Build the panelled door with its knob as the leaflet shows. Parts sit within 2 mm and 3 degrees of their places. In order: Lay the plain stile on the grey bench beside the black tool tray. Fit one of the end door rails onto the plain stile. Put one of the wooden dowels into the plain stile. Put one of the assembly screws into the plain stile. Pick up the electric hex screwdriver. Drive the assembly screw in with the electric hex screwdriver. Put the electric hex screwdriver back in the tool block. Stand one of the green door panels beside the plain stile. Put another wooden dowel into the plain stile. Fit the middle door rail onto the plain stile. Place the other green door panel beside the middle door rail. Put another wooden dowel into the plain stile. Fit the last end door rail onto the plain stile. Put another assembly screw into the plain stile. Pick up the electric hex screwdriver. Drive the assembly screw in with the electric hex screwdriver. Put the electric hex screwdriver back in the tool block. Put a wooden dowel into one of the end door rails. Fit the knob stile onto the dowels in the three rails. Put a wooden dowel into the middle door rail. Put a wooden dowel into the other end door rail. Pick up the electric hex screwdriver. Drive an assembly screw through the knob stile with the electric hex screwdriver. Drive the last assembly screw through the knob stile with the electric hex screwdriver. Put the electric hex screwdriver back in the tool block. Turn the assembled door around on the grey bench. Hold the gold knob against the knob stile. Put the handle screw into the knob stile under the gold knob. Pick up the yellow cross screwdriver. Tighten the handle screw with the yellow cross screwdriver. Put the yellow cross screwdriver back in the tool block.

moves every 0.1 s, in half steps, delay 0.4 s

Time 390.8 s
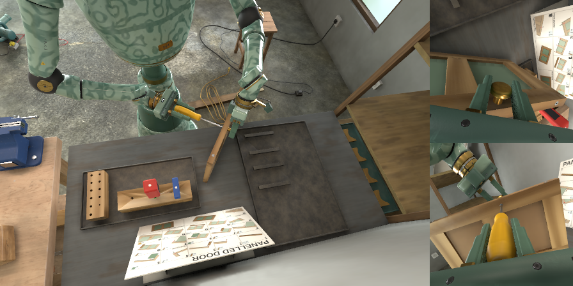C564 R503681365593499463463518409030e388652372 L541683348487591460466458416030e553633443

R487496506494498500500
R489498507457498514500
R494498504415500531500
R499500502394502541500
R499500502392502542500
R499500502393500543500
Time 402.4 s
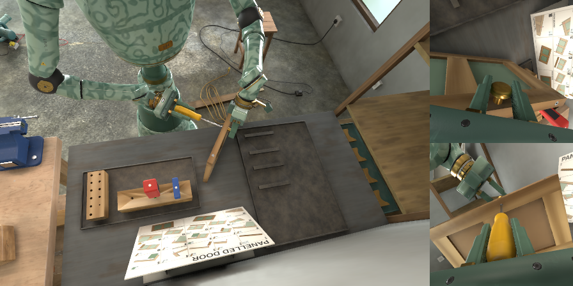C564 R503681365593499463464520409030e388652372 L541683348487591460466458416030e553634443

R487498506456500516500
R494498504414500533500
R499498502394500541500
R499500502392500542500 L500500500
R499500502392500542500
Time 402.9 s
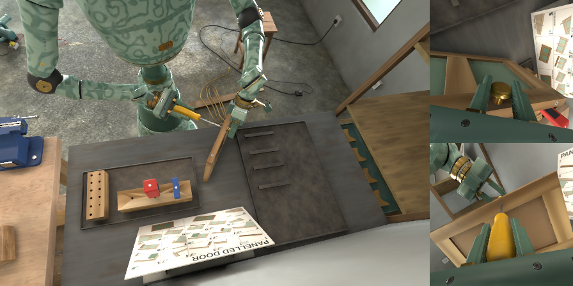C564 R502681365593499463464521409030e387651371 L541684348486591461466458416030e552634443

R499500502392502542500
R499498502391502544500
R499500502391502544500
R499500502391500544500
R498500499392500542500e493508536
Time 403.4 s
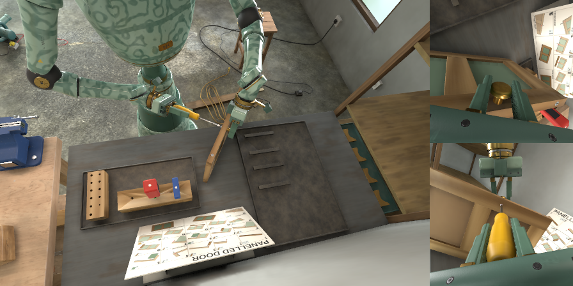C564 R502681366594498465473432431030e385653377 L541684348486591460466458416030e552634443

R498498499392500542500
R500500500391502544500
R499500502391502544500
R497500501393502543500
R498500499393500543500
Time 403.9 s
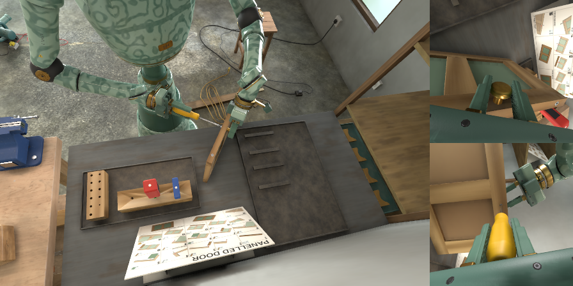C564 R502681366594500465508403523030e382655387 L540684348486591460466458416030e552634443

R500500500391500544500
R500500500391500544500
R498498499392502542500
R497498501392502542500
R499498502392500542500
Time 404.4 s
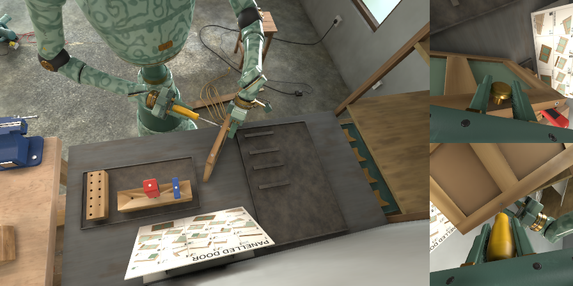C564 R502681366594501465535474590030e383658400 L541684348486591460466458416030e552634443

R499498502393500544500
R500498500399500540500
R500498500436500524500
R499500502476500508500
hold
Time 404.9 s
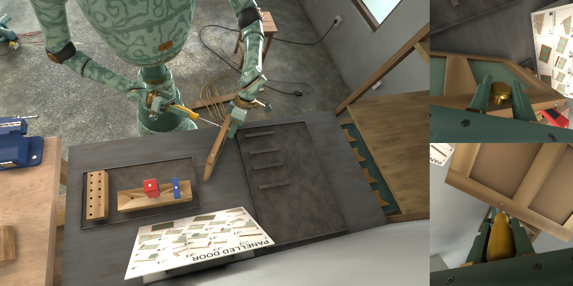C564 R501681366593501463525573564030e385658410 L541684348486591460466458416030e552634443

hold
R510498495
R518498492508500496500
R513500494545500482500
R508500496584500466500
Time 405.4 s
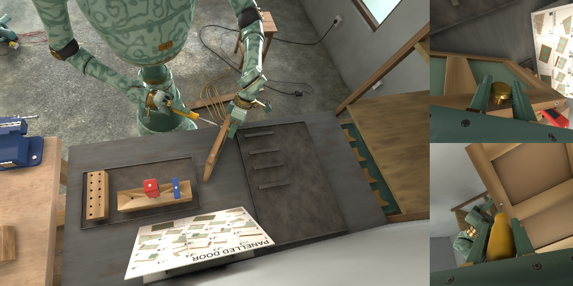C564 R501681366593500462508597521030e387658414 L541684348486591460466458416030e552634443

R503498499604500459500
R503498499609500456500e491498465
R503498499611500457500
R503498499612500455500
R503498499610500454500
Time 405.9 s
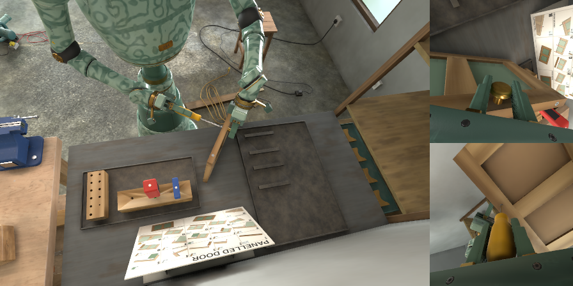C564 R504681365593501463519585549030e388659411 L541684348487591460466458416030e552634443

R503498499610500454500
R503498499611498457500
R504498499611498457500
R504498499609500456500
R504496499610500454500
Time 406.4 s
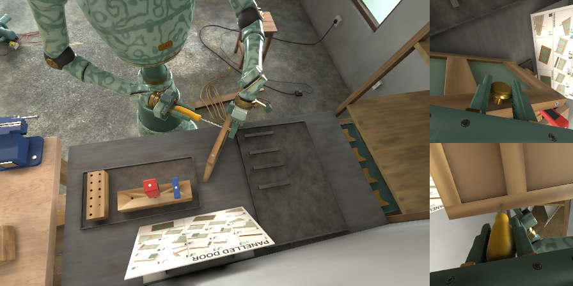C564 R504681365593501464536495593030e385658402 L541684348487591460466458416030e552634443

R503496499612498455500
R503496499612498455500
R503498499610500454500
R503498499609500456500
R503496497609498456500
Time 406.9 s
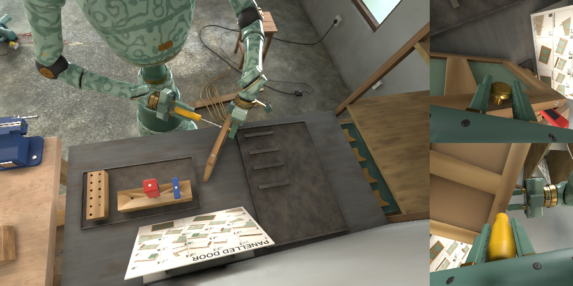C564 R504681365594500465512406531030e384656386 L541684348487591460466458416030e552634443

R503496497610498454500
R503498497612500455500
R504498499612500455500
R503498499609500456500
R503498499602500458500
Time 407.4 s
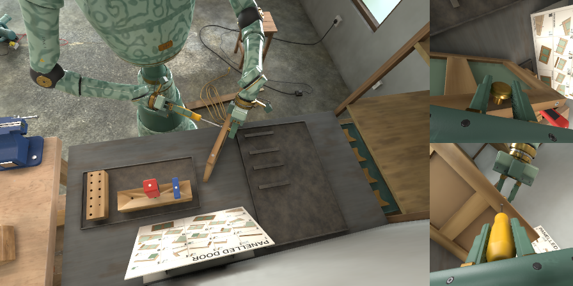C564 R503681365594499465479419446030e386653378 L541684348487591460466458416030e552634443

R503498497567498473500
hold
R503496499505500498500
hold
hold
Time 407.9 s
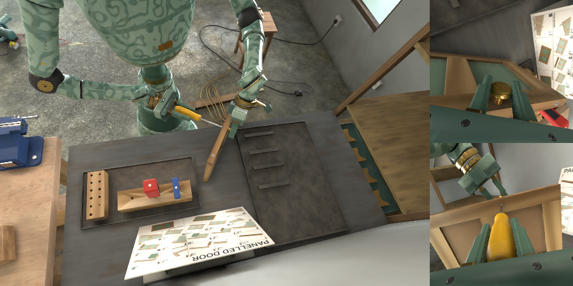C564 R503681365593498463463510407030e388652372 L541684348487591460466458416030e552634443

R495498502
R487498506493500502500
R487498506456500516500
R492498504416500532500
R499498502394500541500
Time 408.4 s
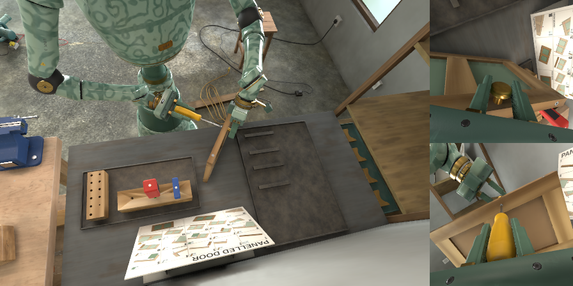C564 R503681365593499463464522409030e388651371 L541684348487591460466458416030e552634443

R499500502391500544500
R499500502391502544500
R499500502392502542500
R499498502392500542500
R499500502391500544500
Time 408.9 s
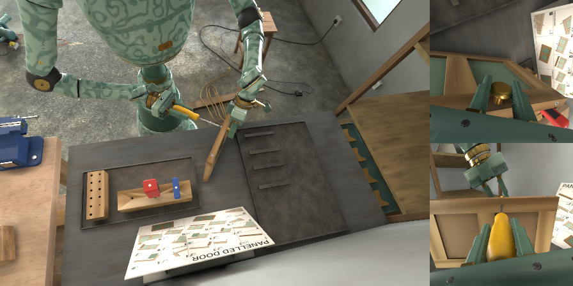C564 R502681366593498464465469411030e386652374 L540684348486591460466458416030e552634443

R499500502392500542500e493508531
R497500501392500542500
R498500499391500544500
R500498500391502544500
R500498500392502542500
